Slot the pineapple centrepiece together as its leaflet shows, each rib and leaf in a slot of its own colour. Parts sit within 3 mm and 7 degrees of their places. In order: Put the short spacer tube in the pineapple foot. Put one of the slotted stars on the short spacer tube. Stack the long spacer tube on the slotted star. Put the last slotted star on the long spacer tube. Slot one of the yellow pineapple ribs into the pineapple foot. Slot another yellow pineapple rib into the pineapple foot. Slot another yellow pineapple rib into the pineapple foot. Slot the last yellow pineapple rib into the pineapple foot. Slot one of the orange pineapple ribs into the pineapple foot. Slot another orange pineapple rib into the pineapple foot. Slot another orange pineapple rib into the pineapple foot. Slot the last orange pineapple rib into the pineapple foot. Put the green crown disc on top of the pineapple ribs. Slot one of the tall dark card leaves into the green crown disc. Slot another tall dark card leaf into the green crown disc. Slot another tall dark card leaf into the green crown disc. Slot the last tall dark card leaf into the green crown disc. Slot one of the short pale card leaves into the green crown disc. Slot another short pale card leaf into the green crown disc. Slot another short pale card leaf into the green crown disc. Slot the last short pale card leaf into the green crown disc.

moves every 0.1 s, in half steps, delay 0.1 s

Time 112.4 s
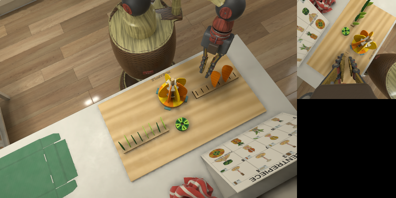C570 R539701351490596475408500540013e476587428

R541504525501414496500
R539508525501416498500
R536514522501422498500
R526530517502442499500
R515544512502462499500
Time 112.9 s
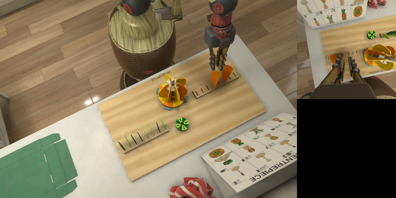C570 R550704357510596475406501467013e472587432

R507554506501482498500
R499552504
R495540503
R497526503
R498510501
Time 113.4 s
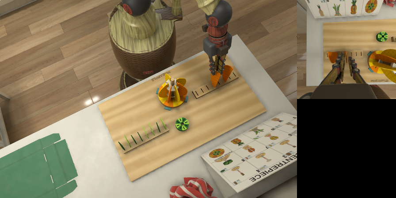C570 R551717358513596477410502456013e477588428

R498502501
hold
hold
R497496503500500500487
hold
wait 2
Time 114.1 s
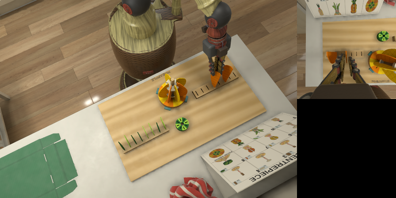C570 R551719358513596477410502456013e478588427

hold
hold
hold
hold
hold
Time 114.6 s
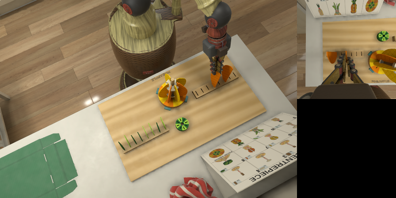C570 R551719358513596477410502456002e478588427

hold
R498494501
R498478501
R499458502
R499426502
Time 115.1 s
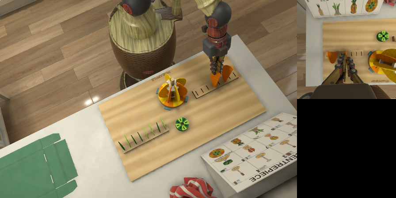C570 R551717358513596477410502456002e477588428

R498400499
R492380500500498500500
R482374497500494500500
R462376494499486502500
R442384491501478502500
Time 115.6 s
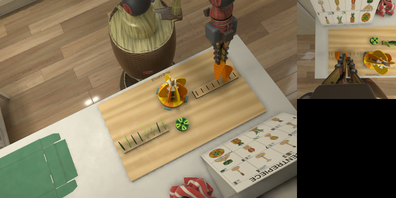C570 R550692358515596477411503454002e466586437

R422400490499470502500
R406416488499466502500
R394434485499462502500
R389448483499458504500
R382464484497456503500
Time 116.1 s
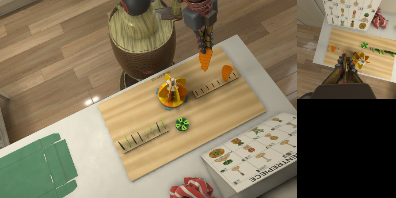C570 R529667355521596482428503431002e457586452

R380474483497456503500
R386486485499458504500
R396498487499460504500
R418518489499470504500
R444536494499480504500
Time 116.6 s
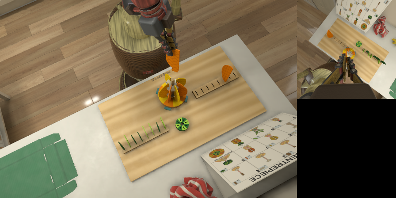C570 R501662350526596490460501408002e465587459

R471554501
R489564503499496502500
R497554503
R498536501
R498514501
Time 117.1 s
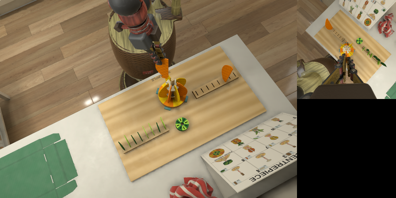C570 R494675349526596492469501405002e467587456

hold
hold
hold
hold
R495516503
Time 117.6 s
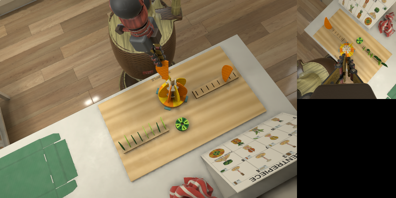C570 R494677349526596492469500405002e467587455

R495532503
R497536503
R498528501
R497524503
R497526503
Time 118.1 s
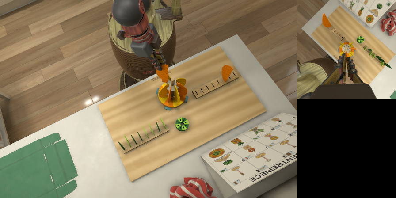C570 R493685349526596492469500405002e467587453

R497540503
R498558501
R498570501
R498568501
R498560501
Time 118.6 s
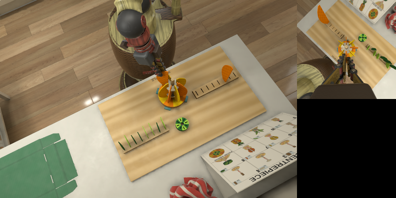C570 R493700349526596492469501405002e468587448

R497552503
R497538503
R497524503
R499512502
R499502502
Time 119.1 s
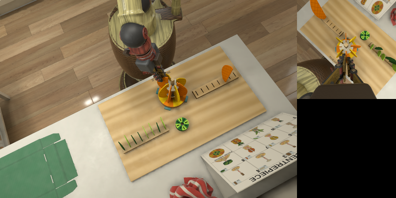C570 R493712349526596492469500405002e468588441

hold
hold
hold
R498500501
R498504501
R498508501
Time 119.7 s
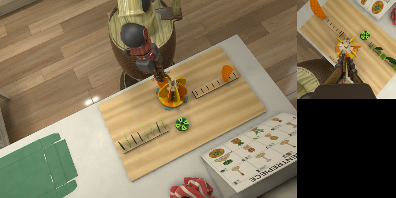C570 R493712349526596492469500405002e468588441

R498514501
R498518501
R498516501
R498508501
hold
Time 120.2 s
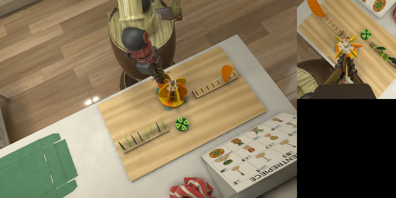C570 R493716349526596492469500405002e469588438

hold
R498498501500500500510
R498498501500500500507
hold
hold
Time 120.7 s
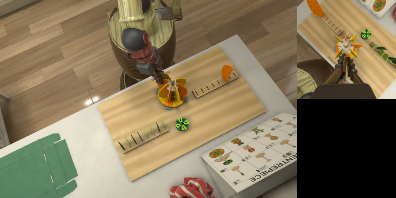C570 R493717349526596492469500405003e469588438

R499498502
hold
hold
hold
R498472501
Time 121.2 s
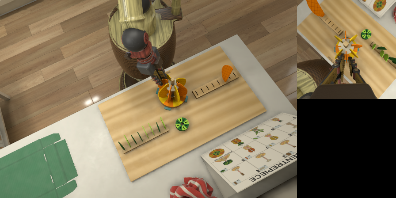C570 R493717349526596492469500405013e469588438

R498446501
R498420501
R503412505500502500500
R529422508500510500500
R559442511502520501500
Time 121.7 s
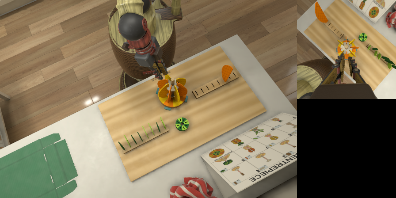C570 R494700349526596490467499406013e468587447

R591464518502528499500
R612476523502534499500
R619486529501538498500
R621492528501538496500
R620498529501538496500
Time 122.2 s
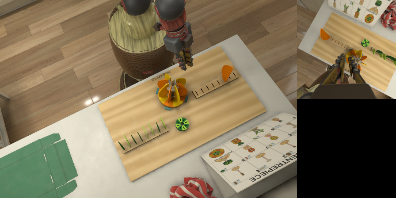C570 R521693355520597484441499419013e461587451

R621502528501538496500
R621510528502538494500
R619518529503538495500
R609528526503536495500
R593538522501532496500
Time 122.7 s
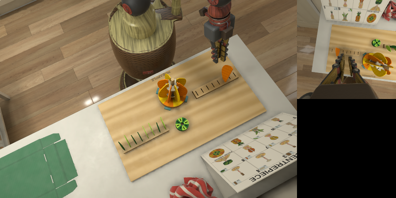C570 R552696362515597479416500445013e466586437

R559556518501520496500
R528572511501508496500
R507572506
R499562504
R498546501
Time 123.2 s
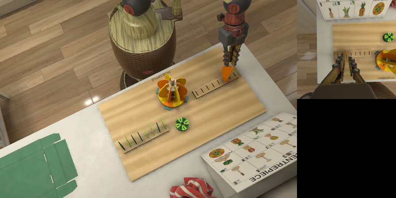C570 R564712364513597477410502456013e481588427

R495532503
R497514503
hold
R498498501
hold
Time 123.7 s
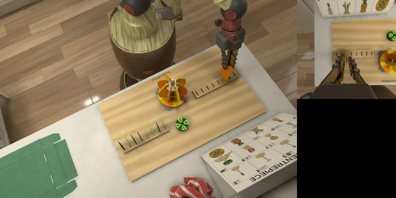C570 R564718365513596477410502456013e484589425

R498498501500500500487
hold
hold
R498496501
hold
hold
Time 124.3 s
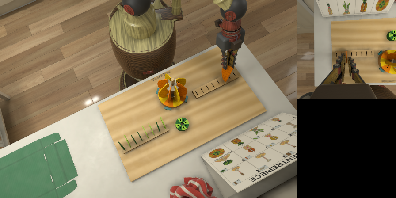C570 R564719364513597477410502456006e484589425

hold
hold
hold
hold
R498494501
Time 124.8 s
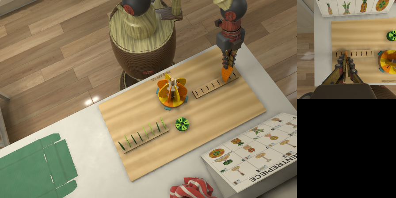C570 R564719364513597478410502456002e484589425

R498480501
R498458501
R498430501
R498408501
R494388500500502500500
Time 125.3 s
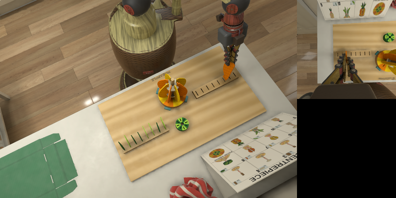C570 R564708364514596477410502456002e480588427

R488378499500506500500
R470376496499512502500
R450386495499520502500
R430400492499528502500
R414416490499536502500
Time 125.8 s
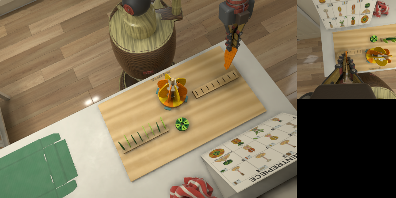C570 R556678363512596476406503466002e466585436

R402432489499542502500
R393446489501544504500
R388460487501546504500
R388472487499546504500
R391484488499544504500
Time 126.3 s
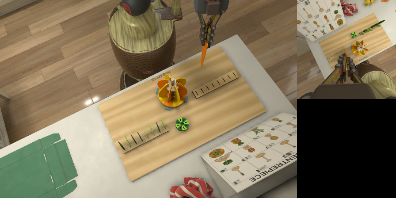C570 R530664360501597474400502503002e455586447

R399496490499542504500
R422516492499534504500
R448532495499522504500
R471550499
R487558501499504502500
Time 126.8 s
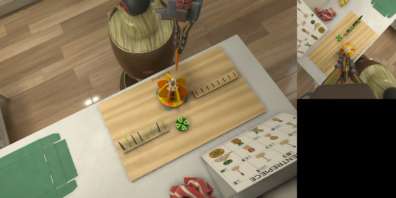C570 R510668357492596475405500531002e452587455

R495550503
R497532503
R497514503
hold
hold
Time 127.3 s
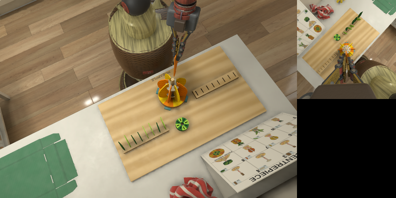C570 R510678357491596474405500532002e453588454

R498514501
R499530504
R499536504
R497528503
R497524503
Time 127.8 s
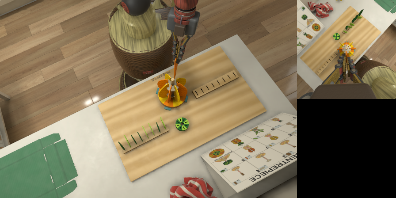C570 R510684357491596475405500532002e454588453

R498524501
R498542501
R498560501
R498568501
R497566503
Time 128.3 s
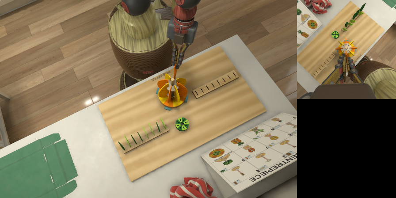C570 R510696357491596475405499532002e457588450

R497562503
R497554503
R499538502
R497524503
R497510503
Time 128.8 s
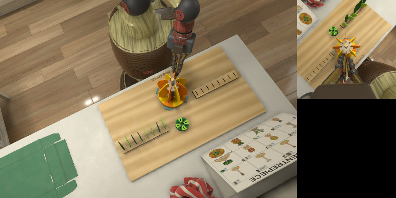C570 R510711357491596475405500532002e462588444

hold
hold
hold
R498498499
R498500499
